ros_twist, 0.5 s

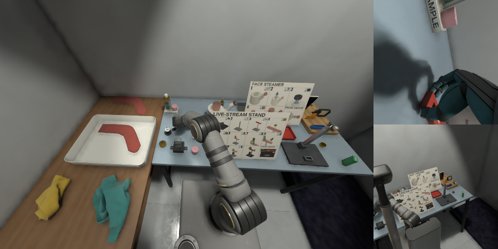R 583 143 817, -1 -52 -86, 100 -3 1, 31, tips 12 12 105, 20 54 106, 5 55 105. Base. Head 2 52. Camera 15 162 1542, 62 2 -78, 4 -100 0

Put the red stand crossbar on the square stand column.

twist: {linear: {x: -0.001, y: -0.049, z: 0.035}, angular: {x: 0.03, y: 0.00, z: 0.00}}
gripper: {position: 0.055}
thumb: {thumb_x: 0.002, thumb_y: -0.018, thumb_z: 0.000}
index: {index_x: 0.000, index_y: 0.036, index_z: -0.001}
middle: {middle_x: 0.000, middle_y: 0.031, middle_z: 0.001}
cmd_vel: {linear: {x: 0.000, y: 0.000}, angular: {z: 0.000}}
head: {pan: 0.00, tilt: 0.00}
